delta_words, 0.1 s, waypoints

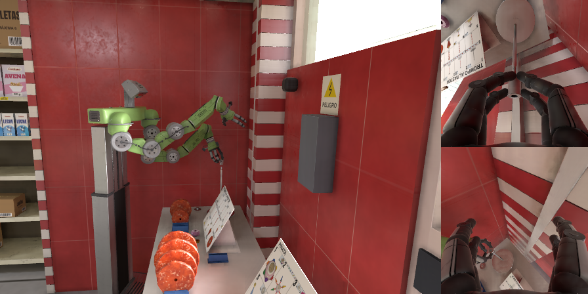R 99 171 1925, 48 55 68, 82 0 -58, 126, tips 18 -74 147, 18 74 147, -18 74 147, -18 -74 147. L -3 460 2032, 41 89 -19, 41 0 91, 0, tips 19 10 143, 18 -5 142, -18 -17 146, -18 18 146. Base. Camera 864, 0 17 98, 100 -1 0

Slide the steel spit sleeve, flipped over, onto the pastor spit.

R right 0 tipaway 0t500500500i500500500m500500500r500500500 L down 5 near 2 tipleft 1t500500500i500500500m500512496r500488496 B500500500
